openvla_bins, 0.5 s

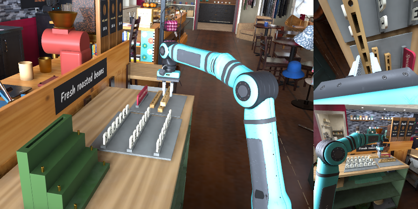R 55 -56 1534, -4 93 37, -98 -11 17, 25. Base. Camera 624, 5 -93 -36

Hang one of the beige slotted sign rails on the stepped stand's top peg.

79 145 48 128 128 128 0 128 128 128
